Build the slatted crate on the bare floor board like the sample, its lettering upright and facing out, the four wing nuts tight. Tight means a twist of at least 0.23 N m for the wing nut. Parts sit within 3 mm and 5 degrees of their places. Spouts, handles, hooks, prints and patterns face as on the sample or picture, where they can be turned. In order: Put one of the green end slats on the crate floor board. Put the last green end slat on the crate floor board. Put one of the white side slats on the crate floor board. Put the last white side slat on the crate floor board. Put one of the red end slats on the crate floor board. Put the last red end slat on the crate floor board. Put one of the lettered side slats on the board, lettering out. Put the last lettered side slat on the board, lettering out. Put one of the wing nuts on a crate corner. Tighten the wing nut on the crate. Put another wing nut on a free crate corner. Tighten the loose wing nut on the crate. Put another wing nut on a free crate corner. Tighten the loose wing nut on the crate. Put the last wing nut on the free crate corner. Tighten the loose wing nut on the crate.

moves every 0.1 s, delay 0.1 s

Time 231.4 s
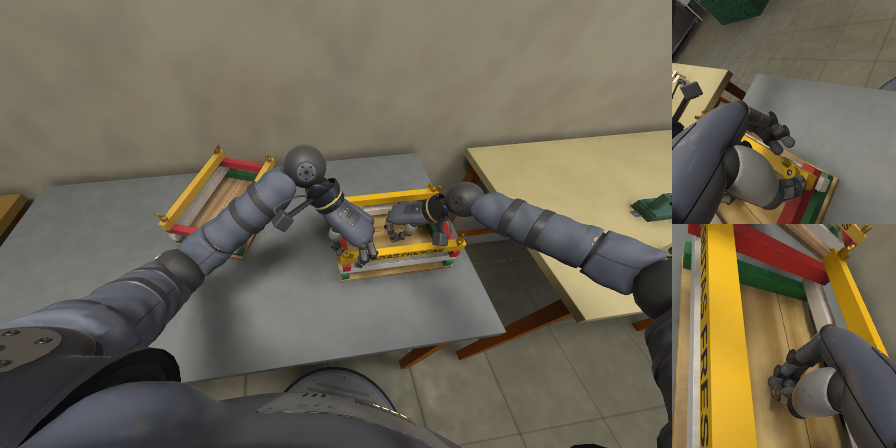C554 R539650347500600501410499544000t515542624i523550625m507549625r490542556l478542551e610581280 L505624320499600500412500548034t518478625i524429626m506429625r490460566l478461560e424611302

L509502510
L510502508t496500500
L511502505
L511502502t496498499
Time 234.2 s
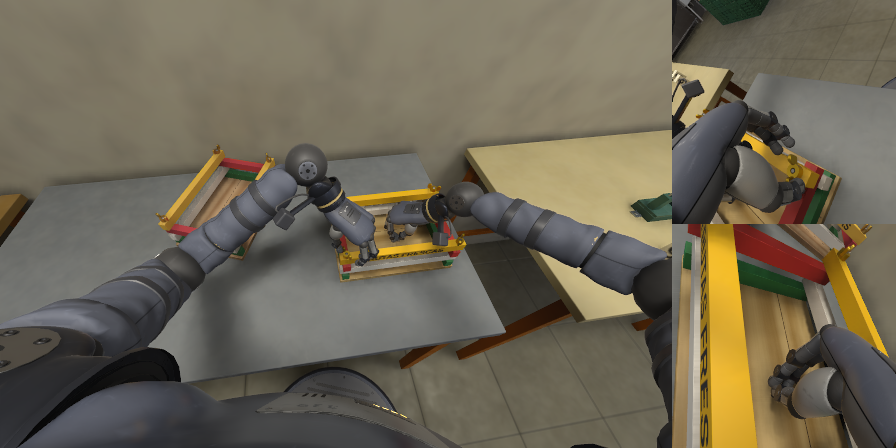C554 R539650347500600501410499544000t515542624i523550625m507549625r490542556l478542551e610581280 L506625320499600500412500548034t515479625i524429626m506429625r490460566l478461560e425610303

L509502509t498498500
L511502506
L511501503t498497499
L511501501e510503500
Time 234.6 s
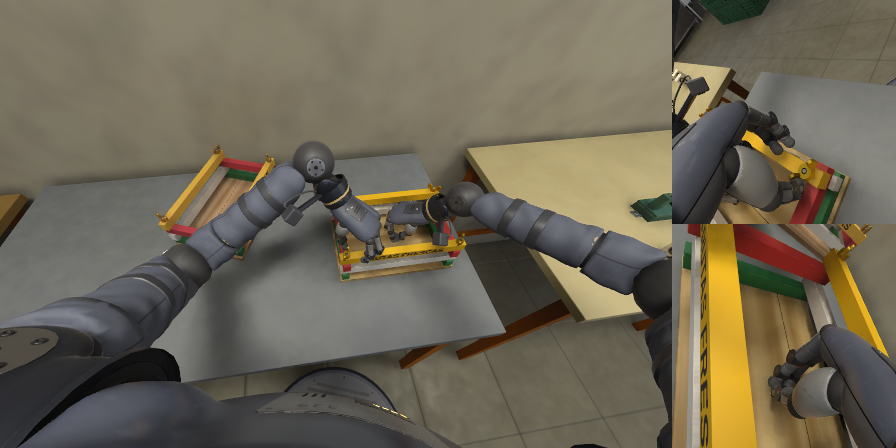C554 R539650347500600501410499544000t515542624i523550625m507549625r490542556l478542551e610581280 L510625322499600500412500548035t514479625i524429626m506429625r490460566l478461560e428610304

L510502498t499496499
L508502495
L505502493t501496500
L503502493t502496500
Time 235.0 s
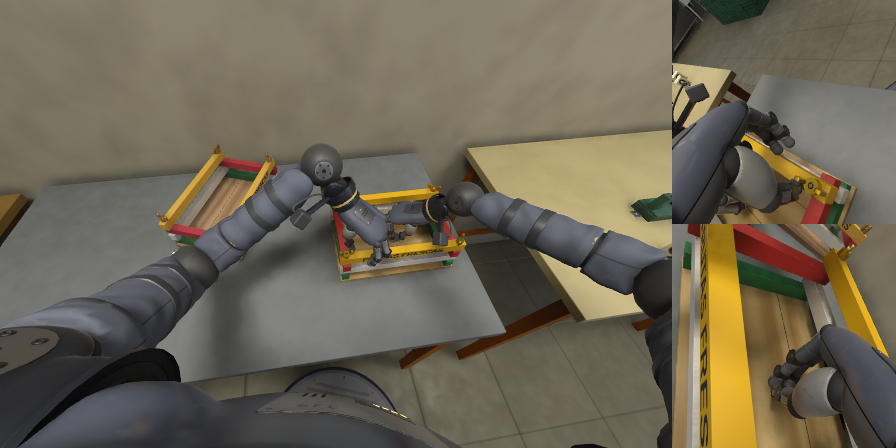C554 R539650347500600501410499544000t515542624i523550625m507549625r490542556l478542551e610581280 L512625319499600500412499548033t512478624i524429626m506429625r490460566l478461560e430611303

L500502493t502496500
L497502493t503496500
L494502494
L491502497t504499500
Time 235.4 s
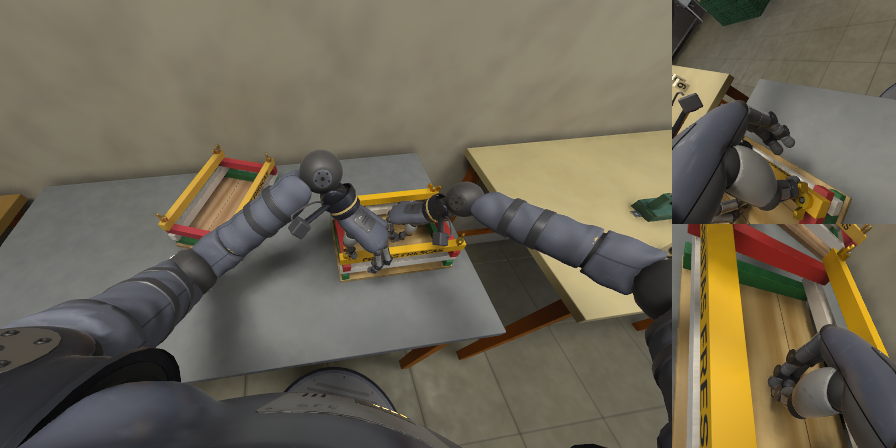C554 R539650347500600501410499544000t515542624i523550625m507549625r490542556l478542551e610581280 L511625315500600500412500548029t513473624i524429626m506429625r490460566l478461560e429612302

L490502501t504501500
L490502504t504503500
L490502506t503504500
L491502509t502505501
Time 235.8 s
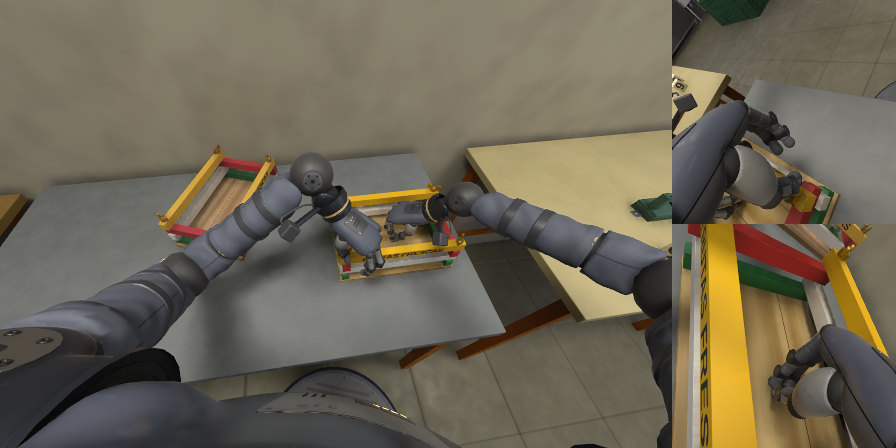C554 R539650347500600501410499544000t515542624i523550625m507549625r490542556l478542551e610581280 L507625314499600500412499548028t517472624i524429626m506429625r490460566l478461560e425612301

L494502511t500506501
L496502513
L499501514t498505500
L502501515t497504500
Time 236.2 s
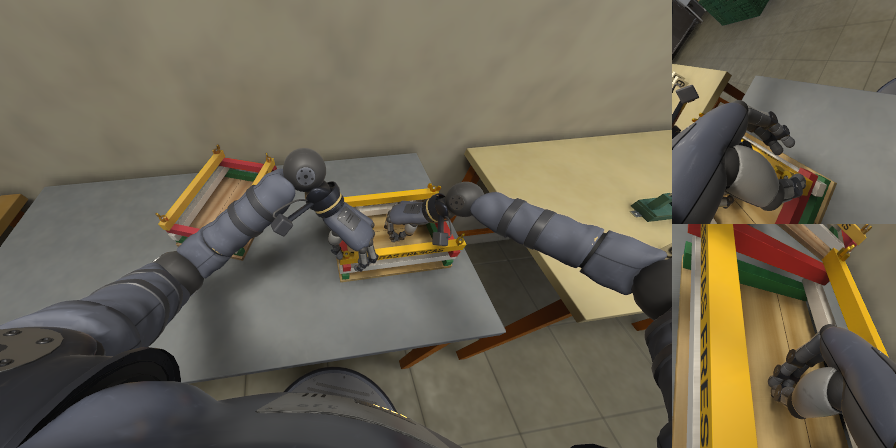C554 R539650347500600501410499544000t515542624i523550625m507549625r490542556l478542551e610581280 L505625318499600500412499548032t518477624i524429626m506429625r490460566l478461560e423611301

L506502513
L508502511t497502500
L510501509t496500500
L511501507
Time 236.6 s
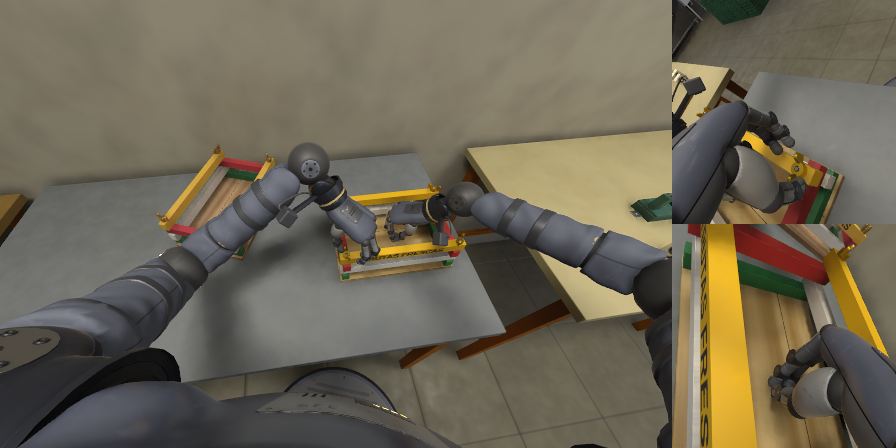C554 R539650347500600501410499544000t515542624i523550625m507549625r490542556l478542551e610581280 L507625321499600500412500548035t517480624i524429626m506429625r490460566l478461560e426610303

L512502504t496498500
L511502501t497497500
L510502498t498496500
L508502495t500495500
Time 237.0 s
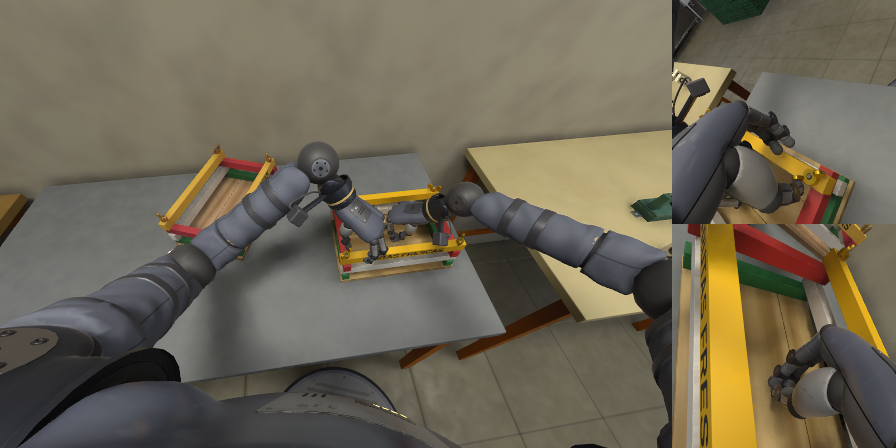C554 R539650347500600501410499544000t515542624i523550625m507549625r490542556l478542551e610581280 L511625321499600500412499548036t513480625i524429626m506429625r490460566l478461560e430610304

L505502493
L503502492t501495500
L500502493t502495499
L497502493t503496499
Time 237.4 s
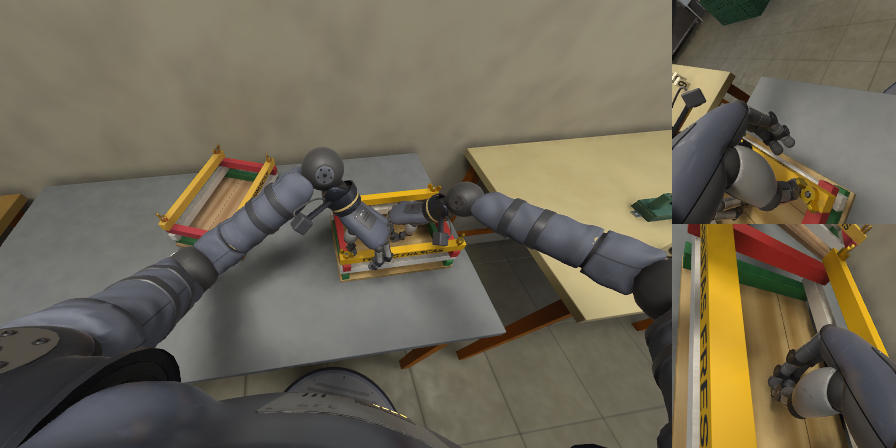C554 R539650347500600501410499544000t515542624i523550625m507549625r490542556l478542551e610581280 L512625317500600500412500548032t512477625i524429626m506429625r490460566l478461560e430612303

L494502495t504497499
L492502497
L490501500t504500500
L490502503t504502501
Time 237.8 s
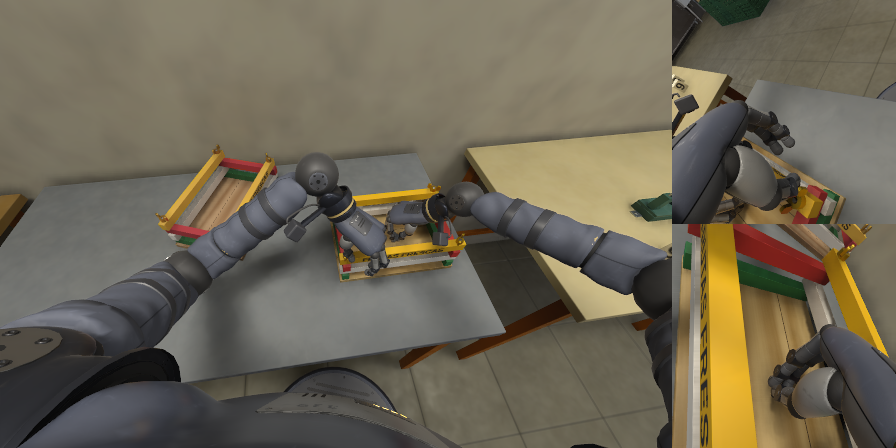C554 R539650347500600501410499544000t515542624i523550625m507549625r490542556l478542551e610581280 L509625314500600500412500548027t514472623i524429626m506429625r490460566l478461560e426612301

L490502506t503504501
L491502509t502505501
L493502511t501505501
L496502513t500506501
